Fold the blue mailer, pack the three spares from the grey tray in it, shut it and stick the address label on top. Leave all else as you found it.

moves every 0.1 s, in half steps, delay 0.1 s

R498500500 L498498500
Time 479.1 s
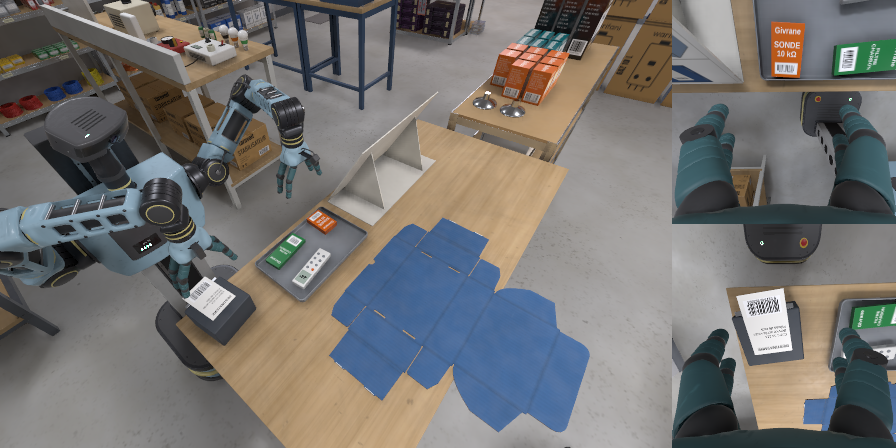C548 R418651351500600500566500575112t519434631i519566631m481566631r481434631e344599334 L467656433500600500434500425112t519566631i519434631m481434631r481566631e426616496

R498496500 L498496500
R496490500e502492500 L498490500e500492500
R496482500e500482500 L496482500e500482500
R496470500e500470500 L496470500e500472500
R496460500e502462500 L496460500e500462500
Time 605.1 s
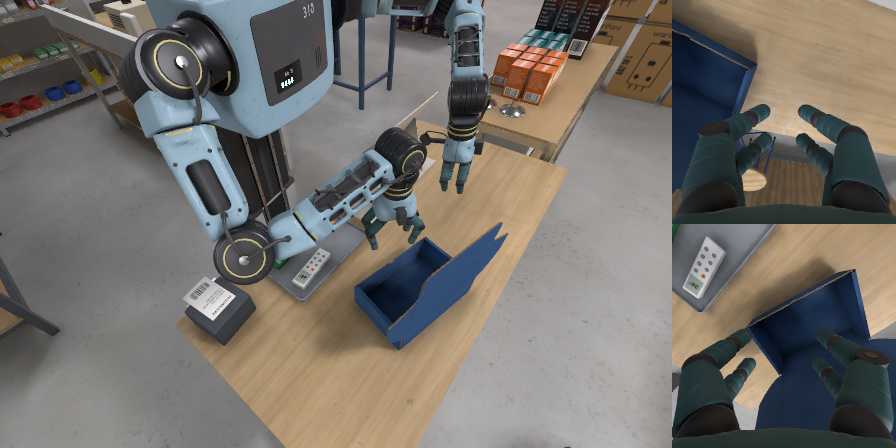C548 R526637360500600500599500516066t519459631i519541631m481541631r481459631e460601326 L571635400509599495544501590028t519522631i519478631m481478631r481522631e570553474

R466522512500510500500e477498485
R435546525500520500500e449506486
R407564536500528500500e424514492
R397570539500530500500
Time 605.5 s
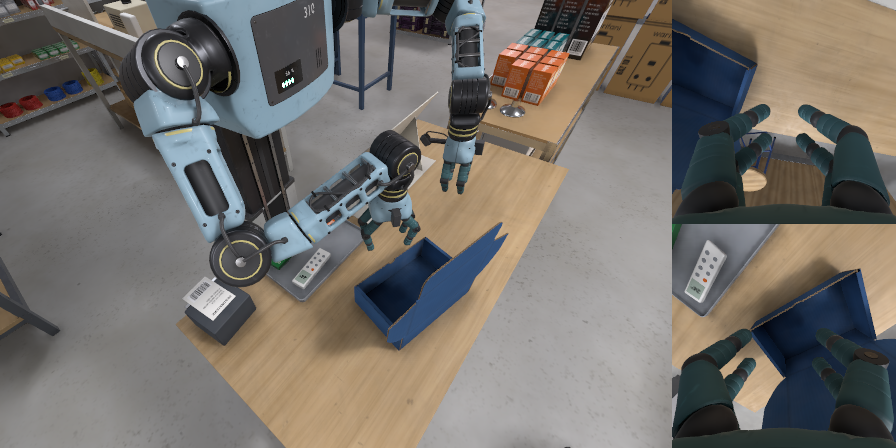C548 R521641362500600500600500509066t519459631i519541631m481541631r481459631e454602324 L571635400509599495545501590028t519522631i519478631m481478631r481522631e570553474

R395572541500530500500
R395574541500530500500
R395574541500532500500
R395570543502532500500
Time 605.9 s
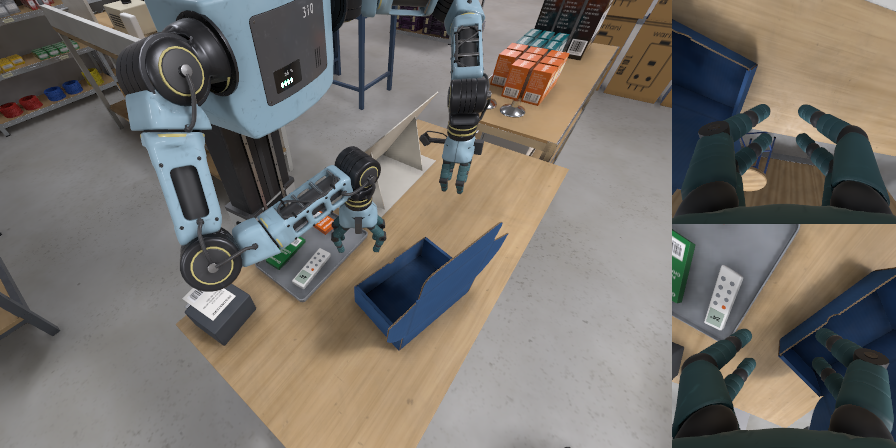C548 R505653368500600500600500492066t519459631i519541631m481541631r481459631e439605326 L571635400509599495545501590028t519522631i519478631m481478631r481522631e570553474

R393566542502532500500
R388560544500534500500e409496526
R384552546500534500500e409492526
R382544547500536500500
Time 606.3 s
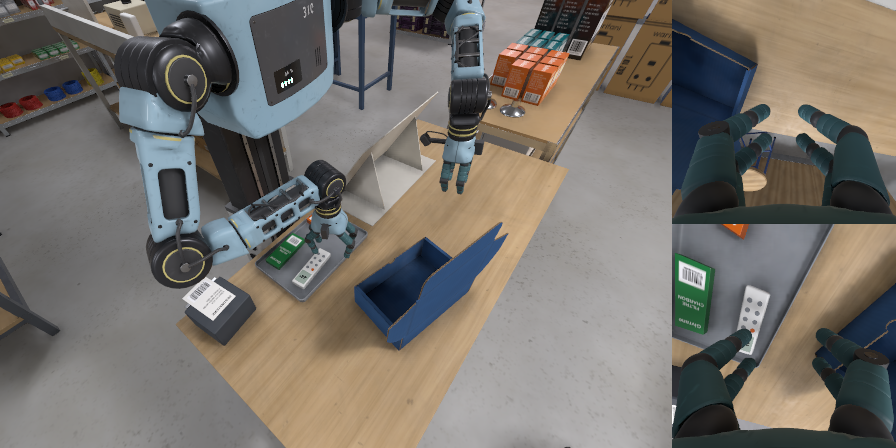C548 R488664375500600500596500474066t519459631i519541631m481541631r481459631e425604329 L571635400509599495545501590028t519522631i519478631m481478631r481522631e570553474

R380536547500536500500
R380532547500536500500
R378528549500536500500
R384526546500534500500
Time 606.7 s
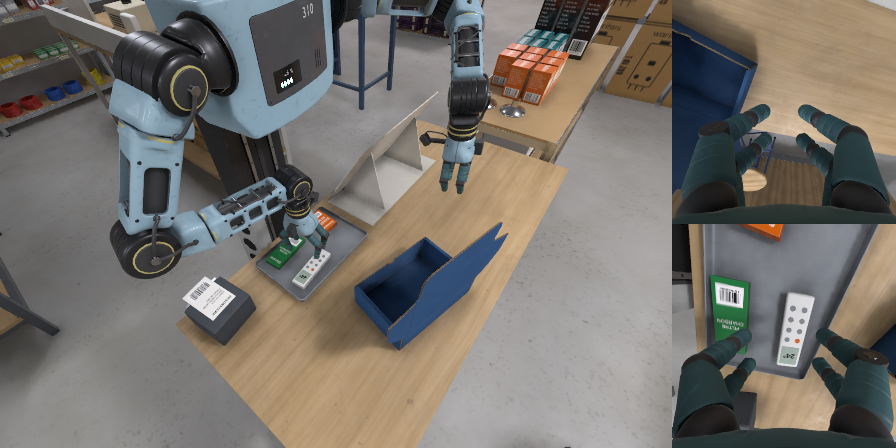C548 R469670382500600500589500455066t519459631i519541631m481541631r481459631e411601333 L571635400509599495545501590028t519522631i519478631m481478631r481522631e570553474

R414518535500526500500
hold
hold
hold
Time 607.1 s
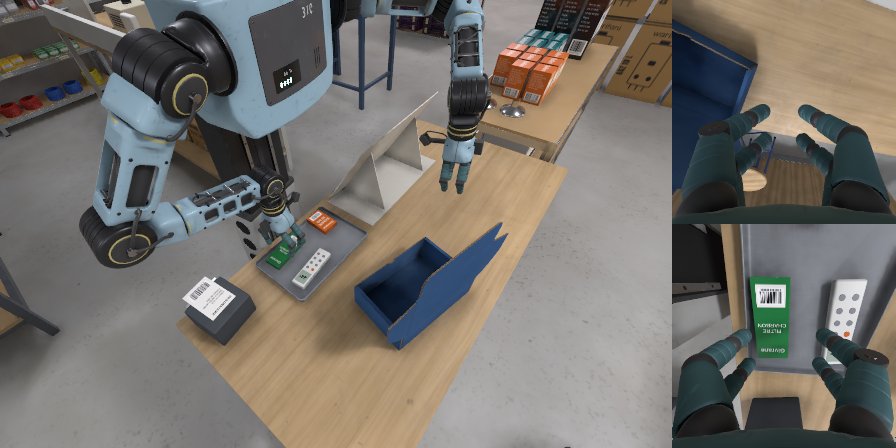C548 R456673388500600500582500443066t519459631i519541631m481541631r481459631e405598335 L571635400509599495545500590028t519522631i519478631m481478631r481522631e570553473

hold
hold
hold
hold
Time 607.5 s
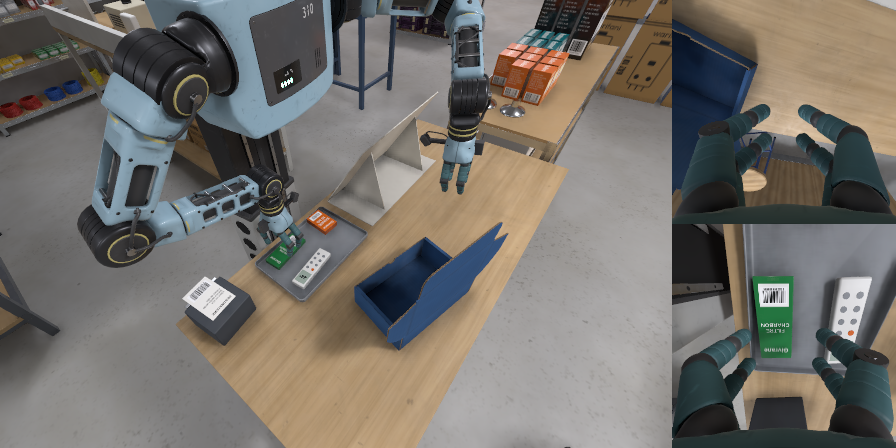C548 R456673388500600500582500443066t519459631i519541631m481541631r481459631e404598335 L571635400509599495545500590028t519522631i519478631m481478631r481522631e570553473

R492530495
R489556493
R489568491
R492558495
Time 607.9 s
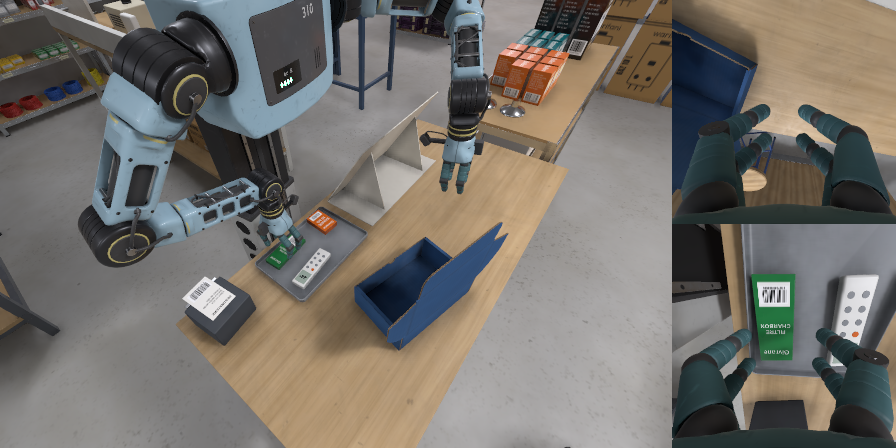C548 R455678387500600500582500443066t519459631i519541631m481541631r481459631e405598335 L571635400509599495545500590028t519522631i519478631m481478631r481522631e570553473

R498542496
R503526494
R507518495
R507516495t500507500i500494500m500494500r500506500e513506495
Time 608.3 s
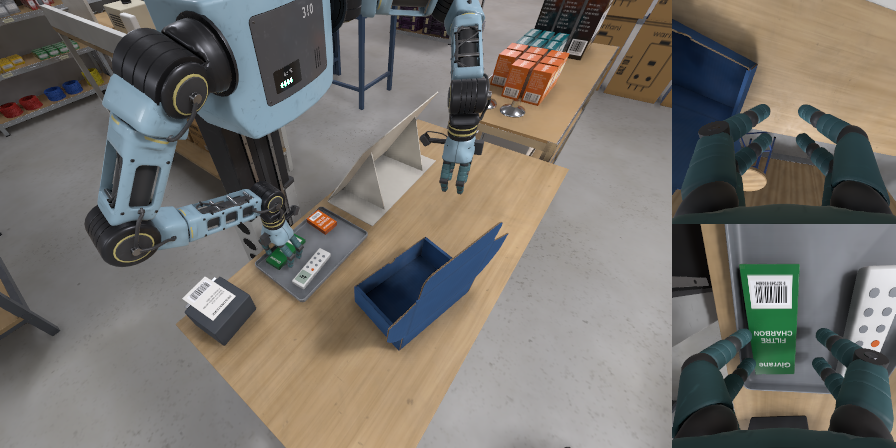C548 R455685386500600500582500443066t519458631i519541631m481541631r481458631e406599336 L571635400509599495545500590028t519522631i519478631m481478631r481522631e570553473

R505518494t500503500i500497500m500497500r500504500
R507520493t500508500i500490500m500490500r500511500
R507520493498502498500i500493500
hold
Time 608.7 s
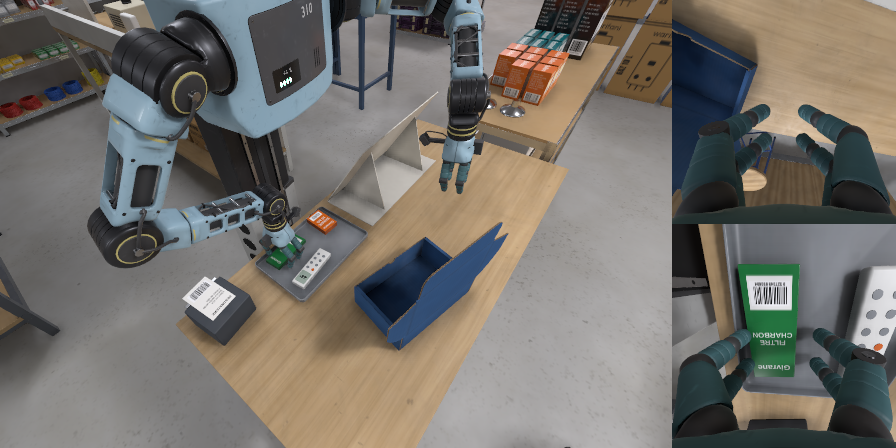C548 R455686386498600502582502443060t518459630i519535631m481535631r481458630e408600335 L571635400509599495545501590028t519522631i519478631m481478631r481522631e570553473

R507518491t500506501m500497500
R507514493t500509500i500494499m500494499r500512500
Rt500509500i500492499m500492499r500511499
R500504498t500510499i500492499m500491499r500512499
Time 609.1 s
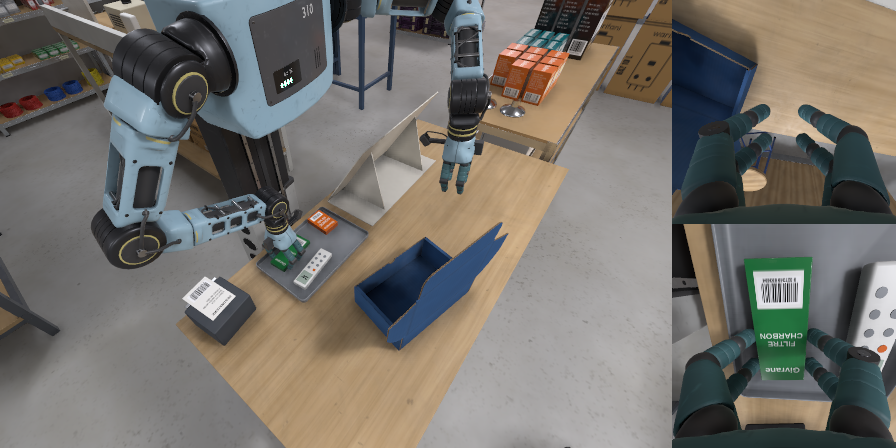C548 R456688385499600500582501442048t518465631i519530630m481530630r481466631e408600336 L571635400509599495545500590028t519522631i519478631m481478631r481522631e571553473

Ri500490498m500489498r500513498
Rt500510499i500488498m500487498r500514498
Ri500487497m500486497r500515497
R500500498t500511498i500485497m500484497r500517497
R500486498
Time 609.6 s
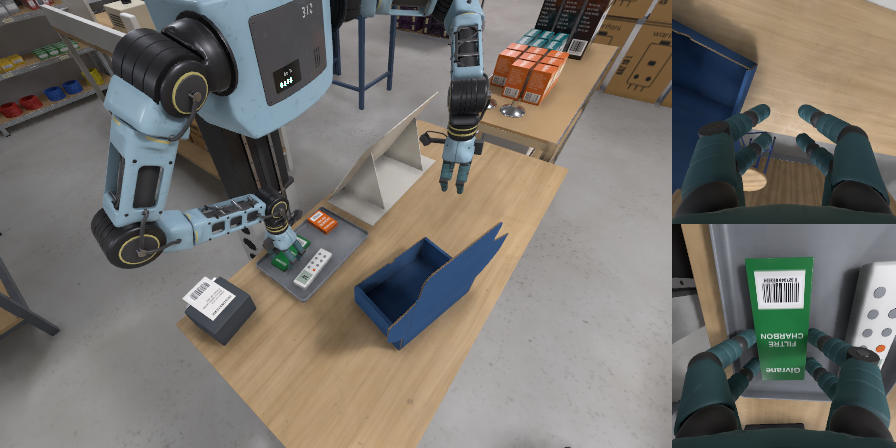C548 R456688385500600500582500442047t518466631i519530630m481530630r481467631e408600335 L571635400509599495545501590028t519522631i519478631m481478631r481522631e571553473

R500468498
R498446500
R498434502
R498446502
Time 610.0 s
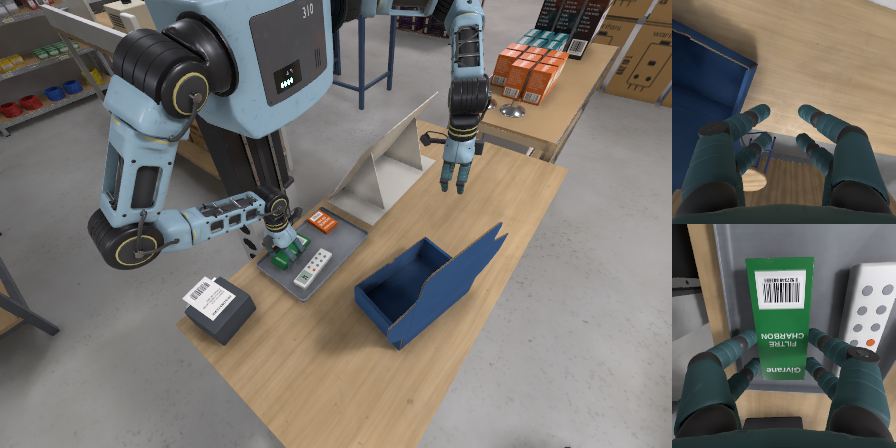C548 R457682385500600500582500442047t518467630i519530631m481530631r481467631e406598334 L571635399509599495545500590028t519522631i519478631m481478631r481522631e570553473

hold
hold
R498494500
hold
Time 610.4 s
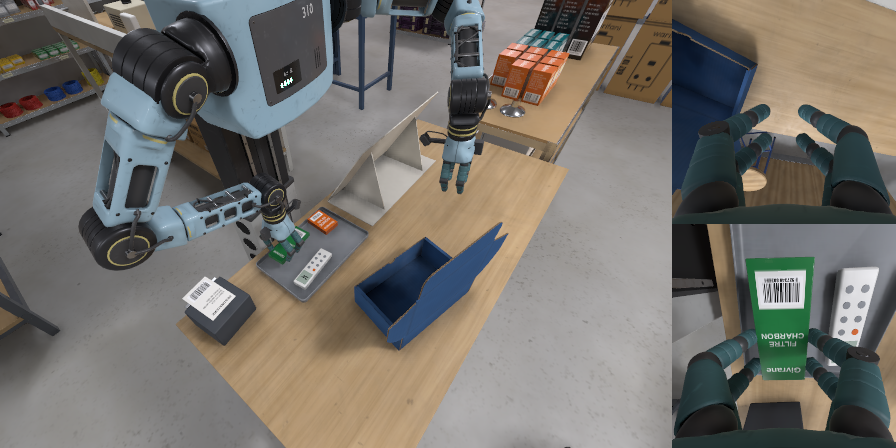C548 R457677385500600500582500442047t518467630i519530631m481530631r481467631e406598333 L571635400509599495545500590028t519522631i519478631m481478631r481522631e570553473

hold
R528470499500470500500
R561442497500442500500
R591428494500422500500
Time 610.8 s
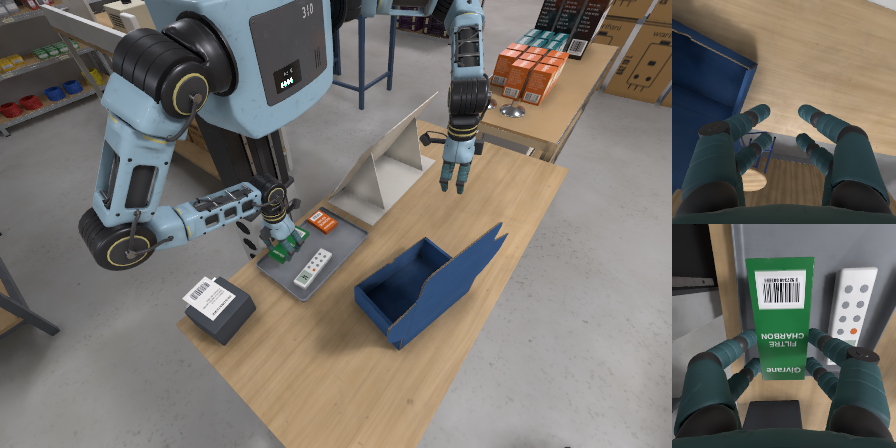C548 R459674385500600500586500449047t518467630i519530631m481530631r481468631e408599332 L571635400509599495545500590028t519522631i519478631m481478631r481522631e570553473

R607434494500416500500
R619452495500420500500e608538492
R625470494500426500500
R630482492500432500500
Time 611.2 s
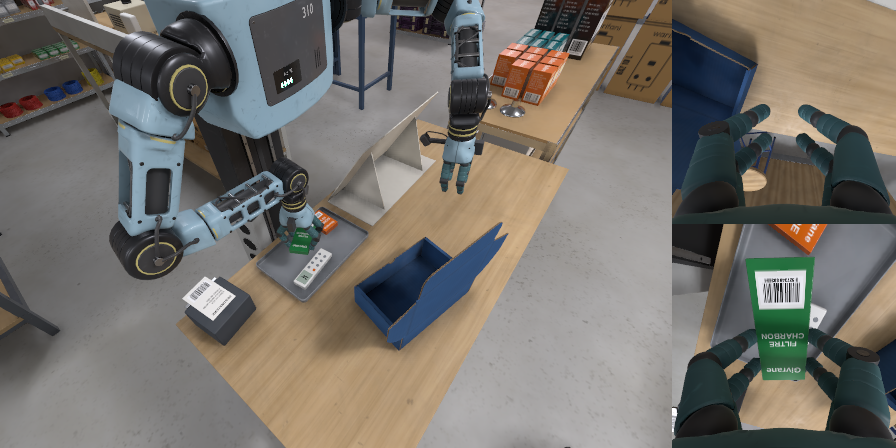C548 R476665383500600500600500491047t518467630i519530631m481531631r481468631e424605331 L571635399509599495545500590028t519522631i519478631m481478631r481522631e571553473

R632488492500436500500
R634492491500438500500
R634492487500440498500
R631494476500444498500
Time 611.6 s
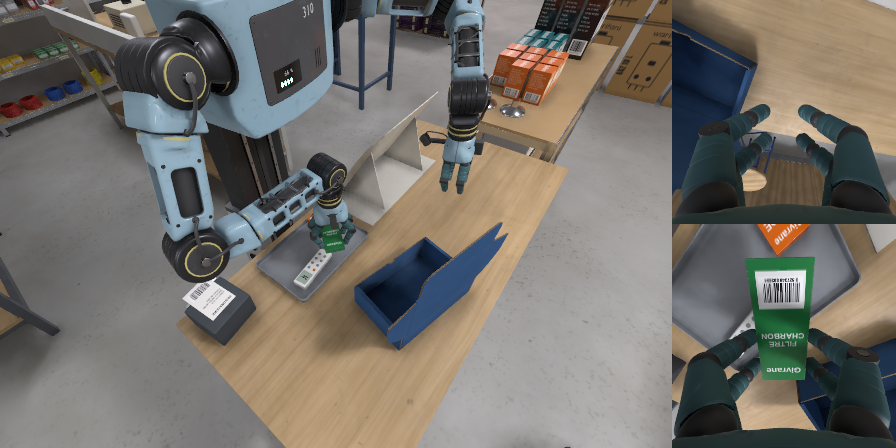C548 R498664382499600500596501527047t518467630i519530631m481531631r481468631e443607332 L571635400509599495545500590028t519522631i519478631m481478631r481522631e570553473

R627494464502448498500
R617496444502456498500
R603498425500464498500
R587498405500476498500
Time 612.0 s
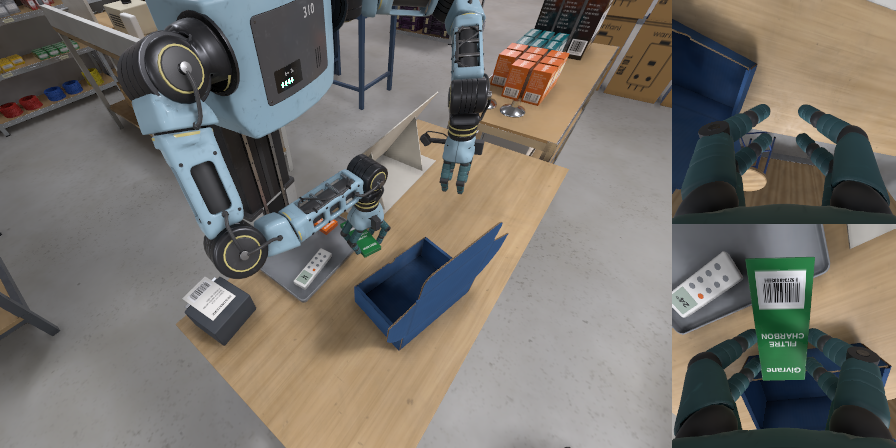C548 R518663376499600500585501553047t518467630i519530631m481531631r481468631e457604330 L571635400509599495545500590028t519522631i519478631m481478631r481522631e570553474

R572500391
R561502382
R554502377
R552502377
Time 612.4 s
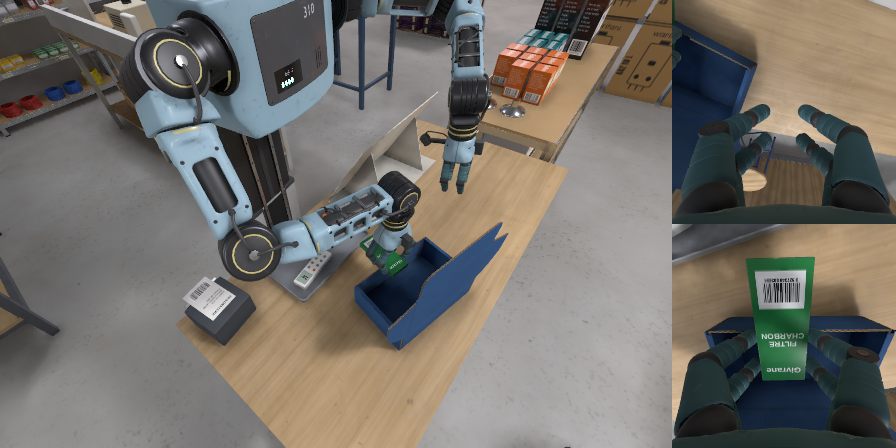C548 R530664359499600500580500560047t518467630i519530631m481531631r481468631e462600325 L571635400509599495545501590028t519522631i519478631m481478631r481522631e570553474

R549502383
R534500413
R517500452
hold
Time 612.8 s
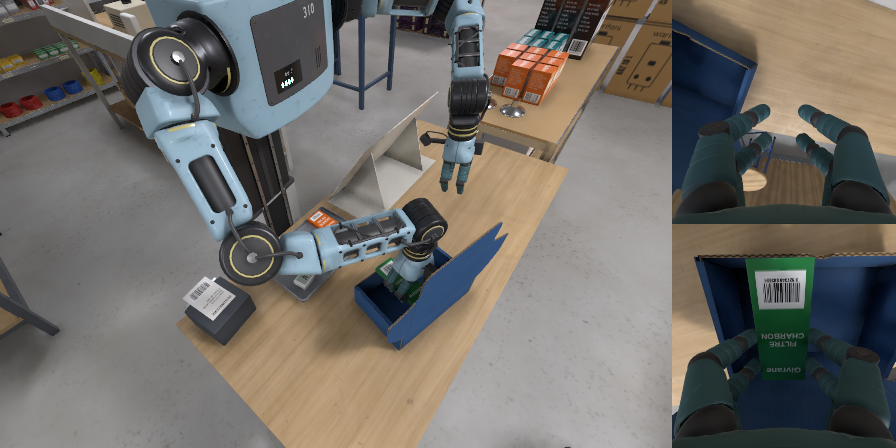C548 R538664341500600501580500559047t518467630i519530631m481531631r481468631e465597321 L571635399509599495545500590028t519522631i519478631m481478631r481522631e570553474

hold
hold
hold
hold
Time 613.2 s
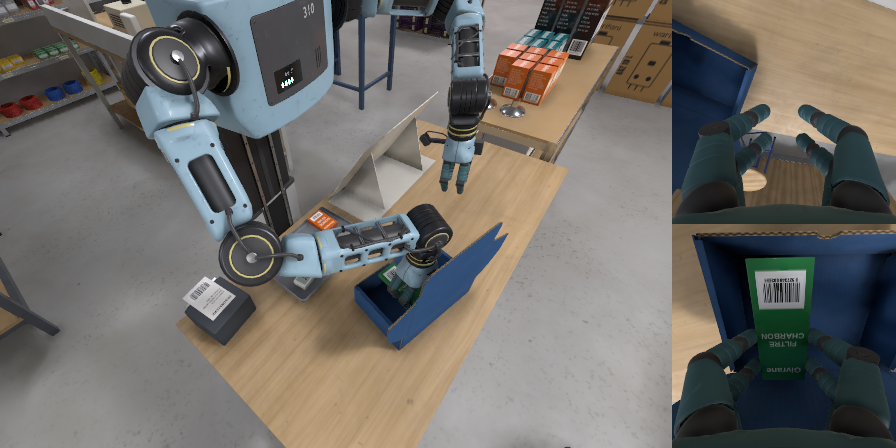C548 R538664340500600500580500559047t518467630i519530631m481531631r481468631e465596321 L571635400509599495545501590028t519522631i519478631m481478631r481522631e570553474

hold
R498498500
R500498500
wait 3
R498528504
R497558506
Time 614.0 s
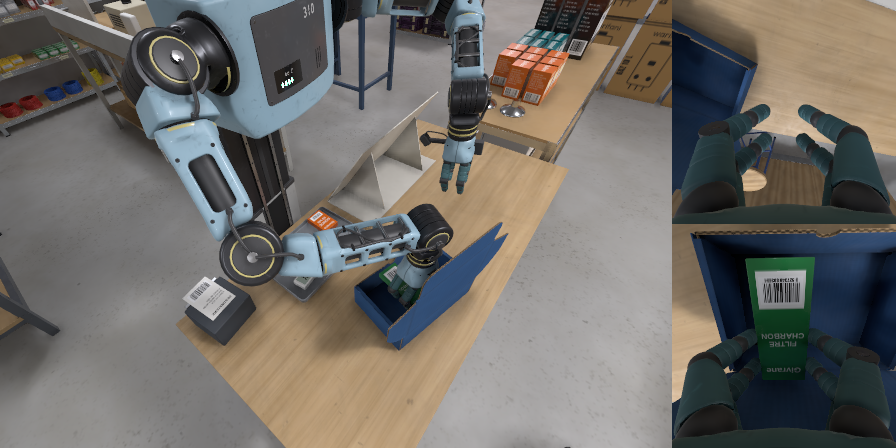C548 R539664340500600500580500559047t518467630i519530631m481531631r481468631e465597322 L571635400509599495545501590028t519522631i519478631m481478631r481522631e570553474

R497586506
R498596504500498500500
R496590502
R496576502t500508499i500488498m500487497r500512498
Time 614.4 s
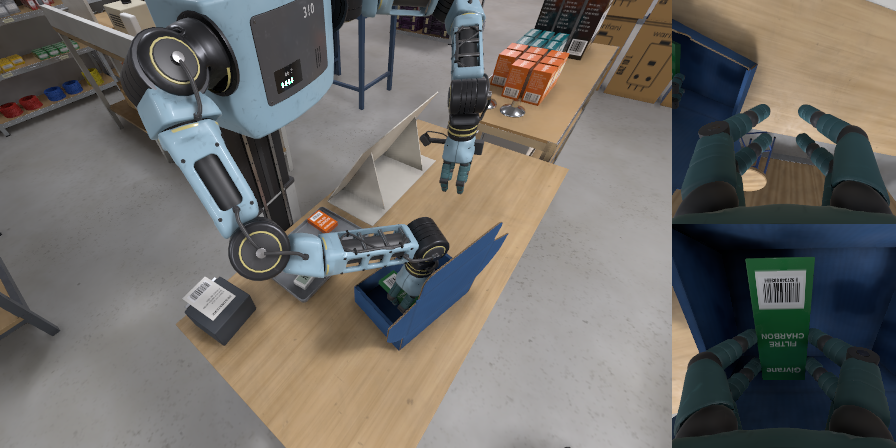C548 R539678341499600500580500560047t518467630i519530631m481531631r481468631e468599327 L571635400509599495545500590028t519522631i519478631m481478631r481522631e570553474

R496558500t500503500i500496500m500496500r500504500
R496542500t500499500i500501500m500501500r500499500
Rt500497500i500503500m500503500r500497500
Rt500496500i500504500m500504500r500496500
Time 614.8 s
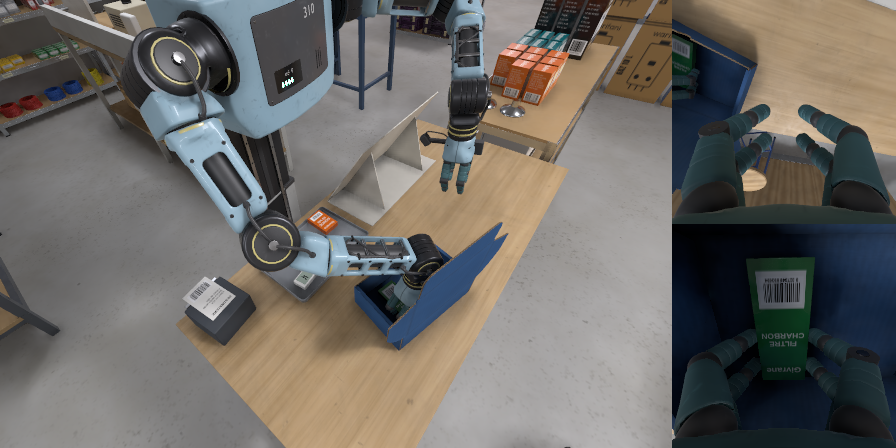C548 R539687341500600500580500560049t518466631i519532631m481532631r481466631e470600331 L571635400509599495545500590028t519522631i519478631m481478631r481522631e570553474

hold
Rt500499500m500503500
R498502500m500503500
Rm500503500
Rm500503500
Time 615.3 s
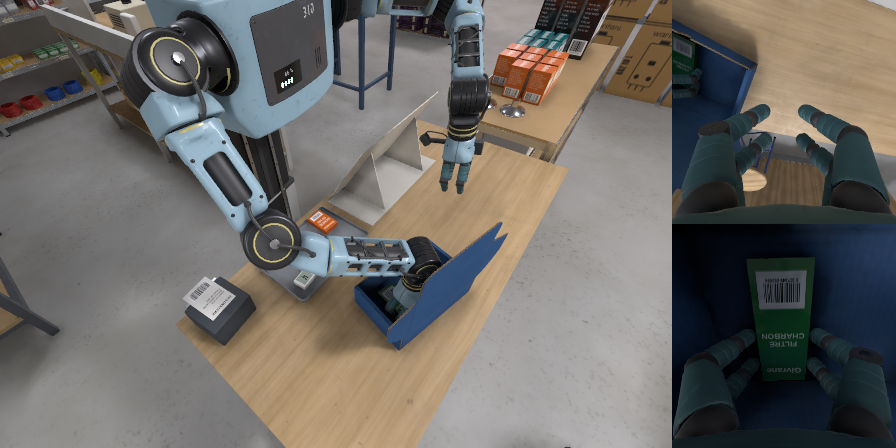C548 R539688341500600500580500560055t518463631i519534631m481535631r481463631e470600331 L571635400509599495545501590028t519522631i519478631m481478631r481522631e570553474

hold
Ri500501500
Rm500502500
Ri500502500
hold
R498494502m500501500
R498456502
R496412504i500503500m500501500e481486458
R491378509i500502500
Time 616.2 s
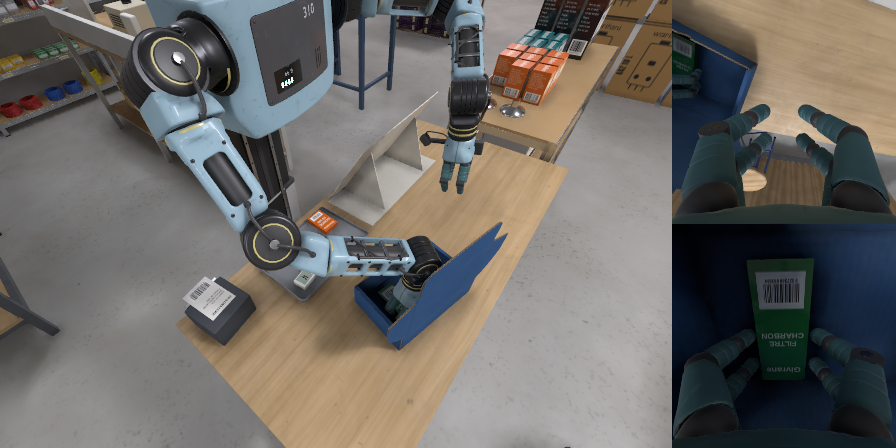C548 R539684341500600500580500560056t518463631i519536631m481537631r481463631e468599328 L571635400509599495545501590028t519522631i519478631m481478631r481522631e570553474

R485370523t500499500
R472394553
R461426584
R450456611
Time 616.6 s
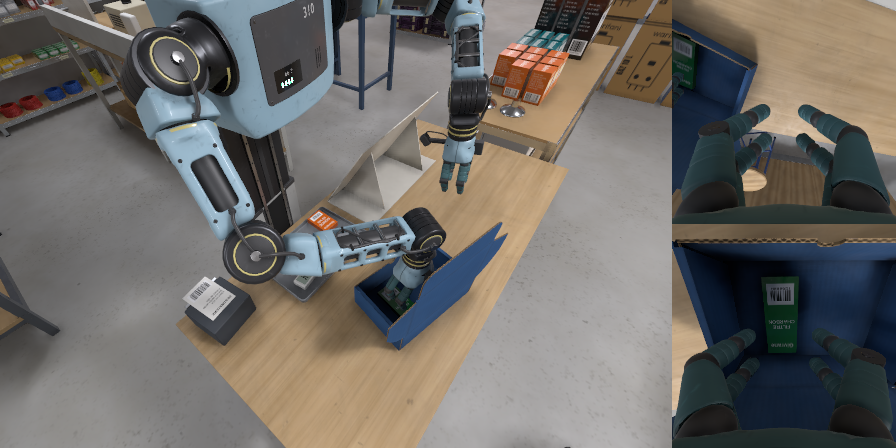C548 R536666346501600500580499560058t518463631i519537631m481538631r481463631e463598323 L571635400509599495545500590028t519522631i519478631m481478631r481522631e570553474

R444474625500502502500t500501500i500499500m500499500r500501500
R433486629500506502500t500505500i500492500m500492500r500508500
R424492622502514500500t500501500i500499500m500499500r500501500
R408494607502534500500t500506500i500490499m500490499r500509499
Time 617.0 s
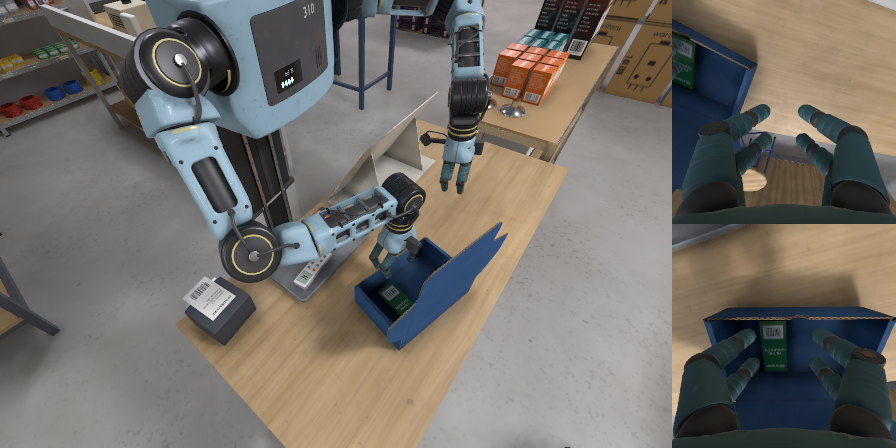C548 R527662365500600499581500559053t518465631i519534631m481535631r481466631e460602328 L571635400509599495545501590028t519522631i519478631m481478631r481522631e570553474

R390498582502554500500t500499500i500502500m500502500r500498500
R376502551500574500500
R367506524500588500500
R363508501500596500500
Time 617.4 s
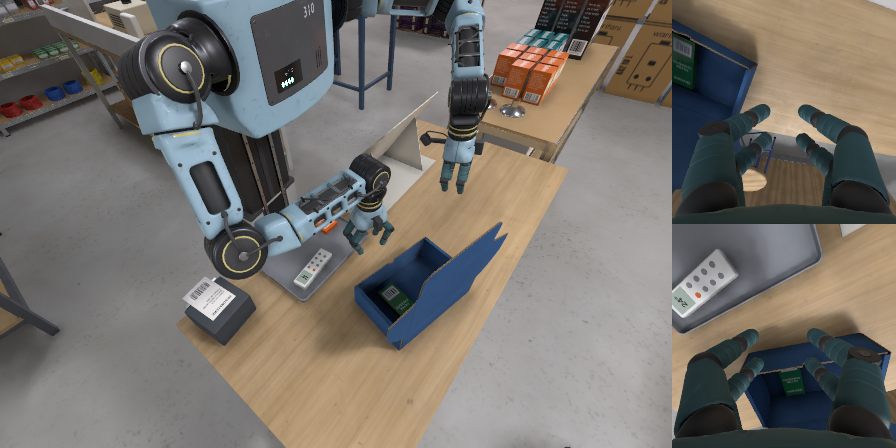C548 R510662378500600500595500532052t518465631i519534631m481534631r481466631e446607332 L571635400509599495545501590028t519522631i519478631m481478631r481522631e570553474

R364510489500602500500e366492495
R365512485500602502500
R369518484500600502500
R391544486500582502500
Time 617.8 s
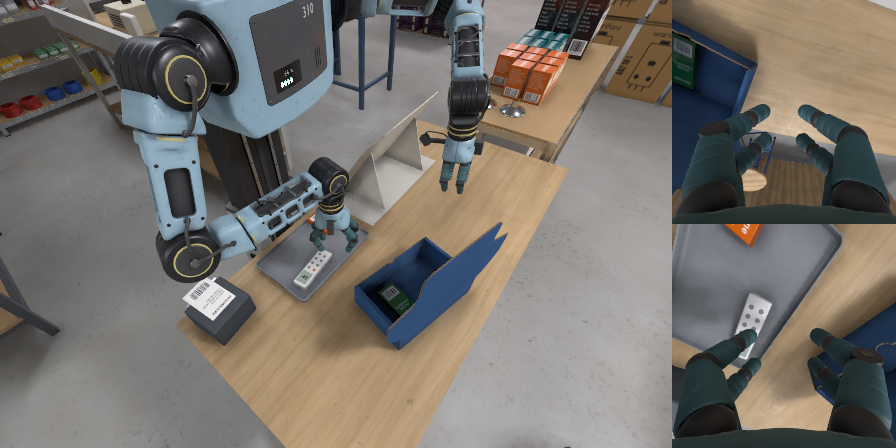C548 R489663377500600500597500476054t518464631i519535631m481535631r481465631e424605331 L571635400509599495545501590028t519522631i519478631m481478631r481522631e570553474

R419566489500560500500
R452560495500536500500
R476536497
R490514499
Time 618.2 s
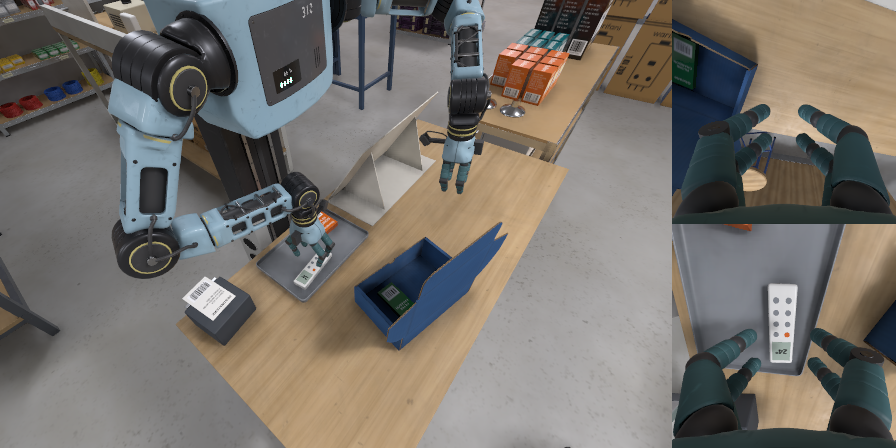C548 R476672375500600500584500446054t518464631i519535631m481535631r481465631e415602332 L571635400509599495545500590028t519522631i519478631m481478631r481522631e570553473

hold
hold
hold
R502536500i500501500r500499500
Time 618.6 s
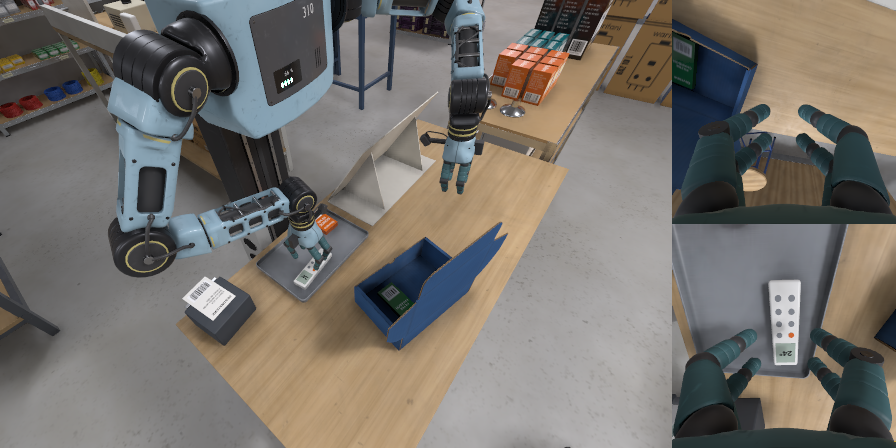C548 R476673375500600500583500445054t518464631i519535631m481535631r481465631e414602332 L571635400509599495545500590028t519522631i519478631m481478631r481522631e570553473

R504570498500498500500
R504582498
R500568500t500506500i500494500m500494500r500506500
R498544500t500501500i500498500m500498500r500502500
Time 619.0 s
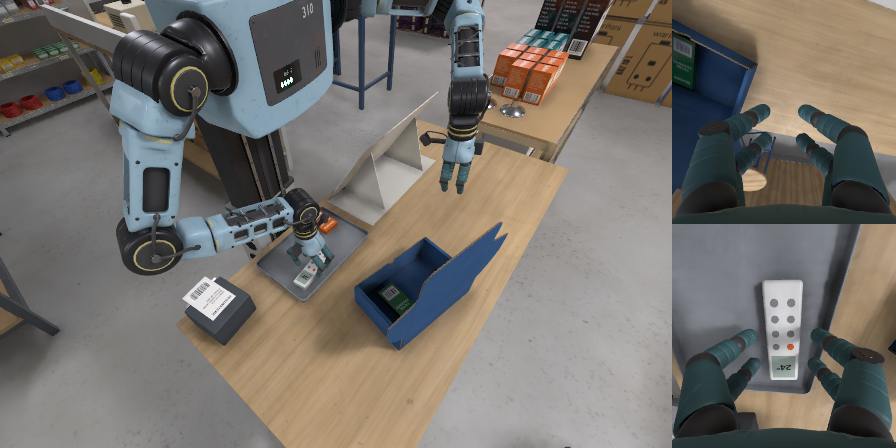C548 R476684375500600500584501445054t518465631i519535631m481535631r481465631e416604335 L571635400509599495545500590028t519522631i519478631m481478631r481522631e570553473

R498528500t500505500i500492499m500492499r500508499
Rt500505500i500495500m500495500r500505500
Rt500505500r500505500
Rt500504501i500496501m500496501r500504501
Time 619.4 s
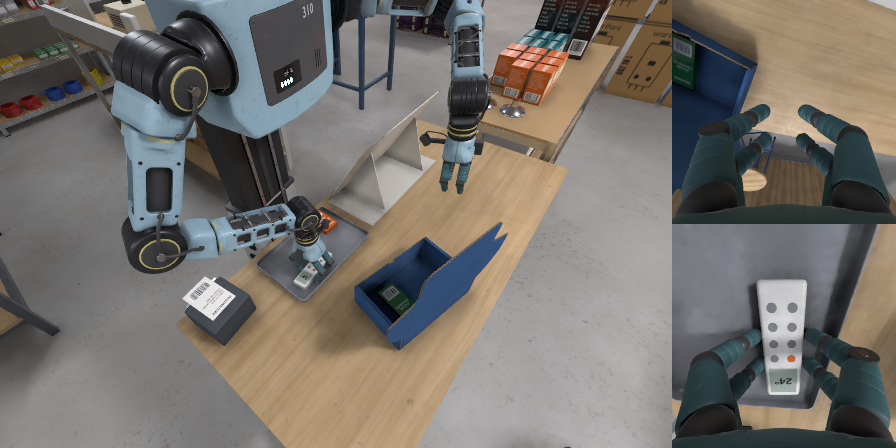C548 R476688375500600500584500445042t518471631i519529631m481529631r481471631e417604336 L571635400509599495545500590028t519522631i519478631m481478631r481522631e570553474

Rt500504500i500496500m500496500r500504500
Rt500502500
Rt500506499i500490498m500490498r500510498
Rt500510497i500484495m500484495r500516495
R498500500m500484495r500516495
R498486500i500485496m500485496
R498468500
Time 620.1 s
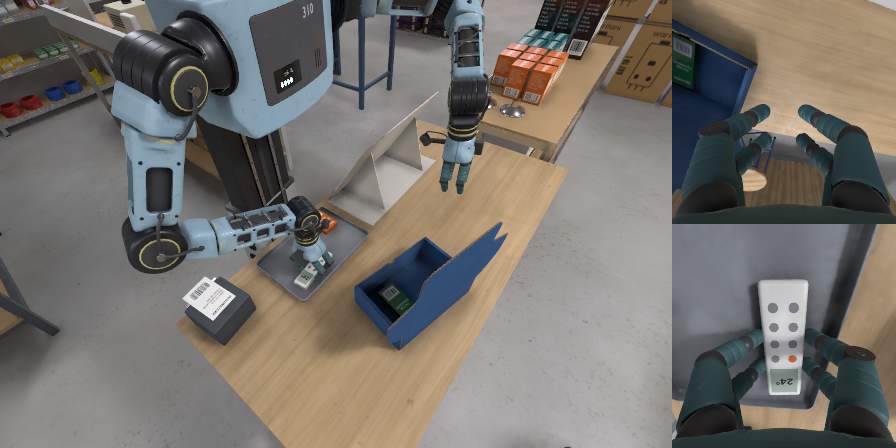C548 R476687375500600500584500445037t518473630i519526631m481526631r481474631e417604335 L571635400509599495545500590028t519522631i519478631m481478631r481522631e570553473

R498444502r500515496
R498432502e492488481
R498444500
hold
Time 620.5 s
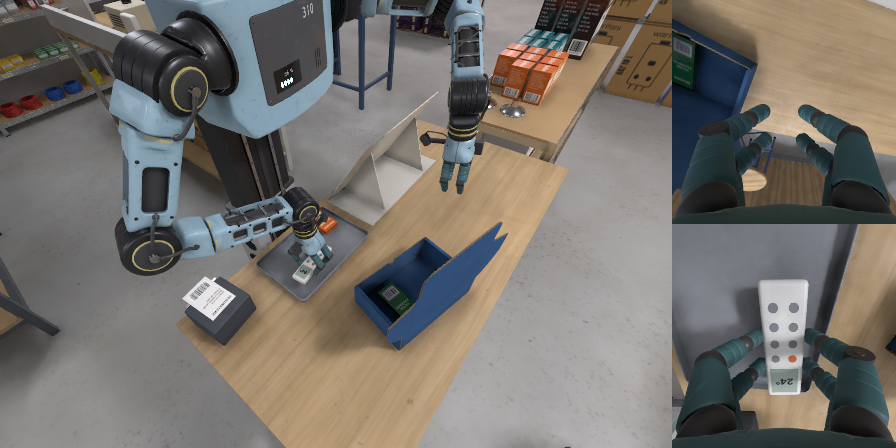C548 R476678375500600501584500445037t518473630i519526631m481527631r481474631e415603333 L571635400509599495545500590028t519522631i519478631m481478631r481522631e570553474

hold
hold
hold
hold
R522468504498470500500
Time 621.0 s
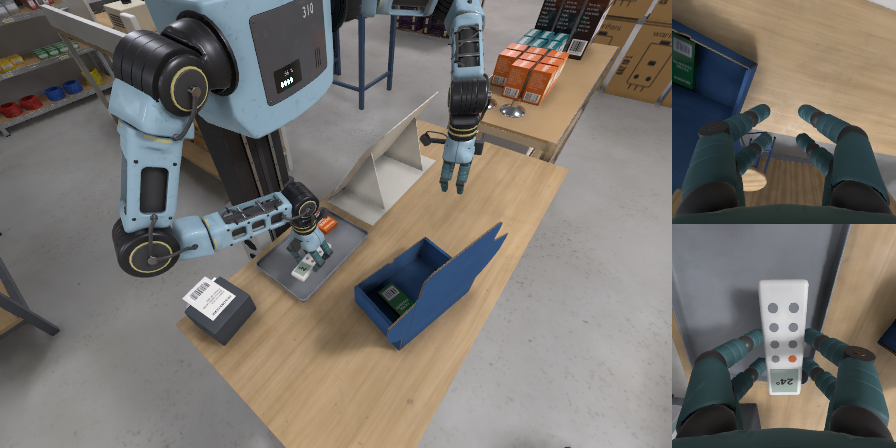C548 R476676374500600500584500445037t518473630i519526631m481527631r481474631e415602332 L571635400509599495545500590028t519522631i519478631m481478631r481522631e570553473

R547438509500438500500
R575424512500414500500
R595432515500406500500
R613452516500404500500
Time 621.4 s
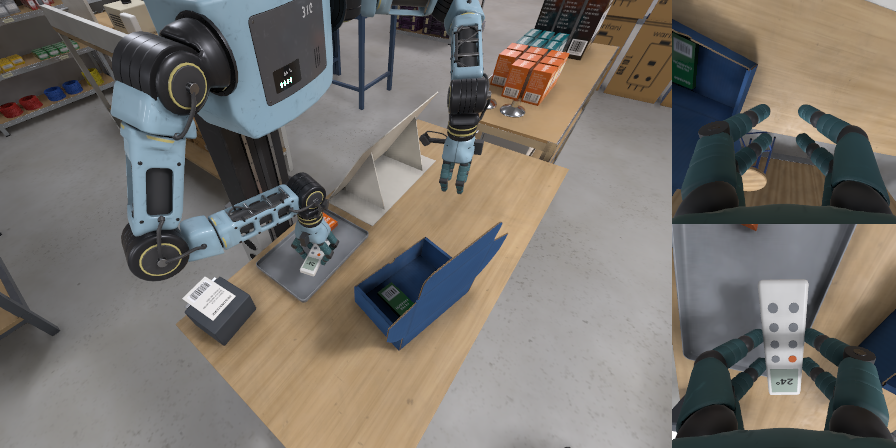C548 R484668376500600500597500475037t518473630i519526631m481527631r481474631e426605330 L571635400509599495545500590028t519522631i519478631m481478631r481522631e570553473

R625470518500406500500
R633482517500412500500
R636488509500418500500
R635490495500428500500
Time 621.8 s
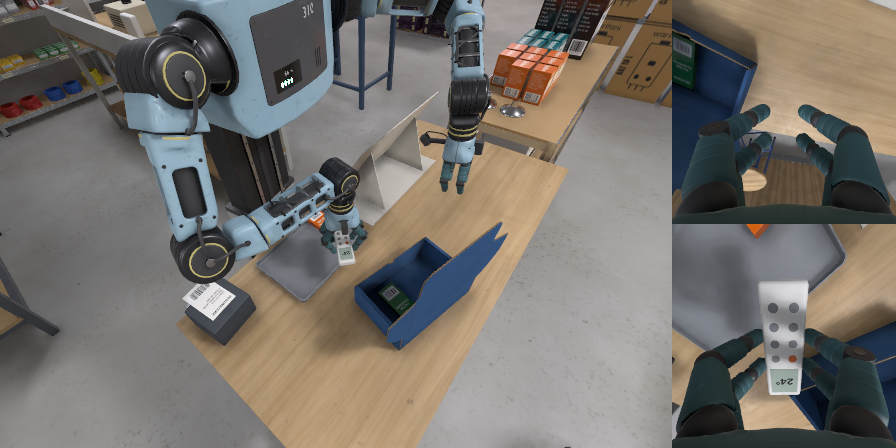C548 R505663378500600500597500526037t518473630i519526631m481527631r481474631e447607332 L571635400509599495545500590028t519522631i519478631m481478631r481522631e570553473

R633494480500440500500
R627496460500456498500
R623498445502470498500
R616500430
